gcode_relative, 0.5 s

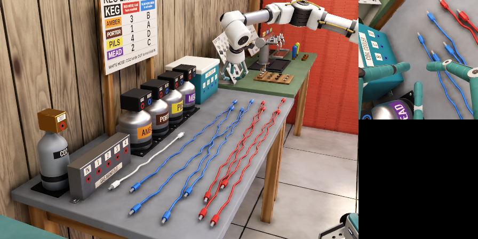R 672 -340 193, -4 -66 -75, 0 75 -66, 31, tips 0 -22 200, 19 11 200, -19 11 200. Base. Camera 898 1311 643, 1 -93 -37, -100 -1 0

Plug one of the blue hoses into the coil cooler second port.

G91 G1 X-1.1 Y-3.8 Z-1.9 A-0.5 B-0.5 C-1.8 S30.9
